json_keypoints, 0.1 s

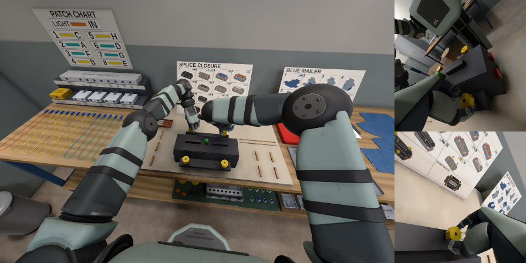R 561 -79 100, 0 0 -100, 81 -59 0, 12, tips 14 22 104, 13 57 105, 5 37 59, -8 34 52. L 567 82 100, 0 -1 -100, 84 55 0, 12, tips 12 -24 104, 13 -60 105, 6 -36 61, -9 -34 54. Base. Head 6 49. Camera 134 8 586, 65 7 -76, 10 -99 0
{"right": {"points": [561.7, -78.6, 220.3, 548.1, -69.1, 100.4, 574.4, -88.2, 100.3], "thumb": [13.9, 21.6, 104.2], "index": [13.0, 56.7, 105.1], "middle": [5.2, 36.7, 58.9], "ring": [-8.4, 33.9, 52.5]}, "left": {"points": [566.1, 82.3, 220.0, 579.9, 90.3, 100.0, 553.2, 72.8, 100.0], "thumb": [12.4, -23.5, 104.1], "index": [13.1, -59.6, 105.2], "middle": [5.7, -36.4, 60.9], "ring": [-8.8, -34.1, 54.1]}, "base": [0.0, 0.0, 0.000], "head": [0.103, 0.851]}

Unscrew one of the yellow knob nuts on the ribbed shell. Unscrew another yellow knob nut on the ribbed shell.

{"right": {"points": [562.1, -78.1, 220.5, 552.2, -75.0, 100.5, 571.1, -81.7, 100.5], "thumb": [13.3, 34.5, 101.2], "index": [15.1, 42.4, 100.7], "middle": [5.2, 36.7, 56.5], "ring": [-8.4, 33.9, 50.9]}, "left": {"points": [565.0, 82.9, 221.2, 572.0, 90.0, 101.2, 559.2, 74.6, 101.2], "thumb": [13.4, -36.5, 100.1], "index": [14.7, -46.5, 101.3], "middle": [5.7, -36.4, 57.9], "ring": [-8.8, -34.1, 52.1]}, "base": [0.1, 0.0, 0.000]}
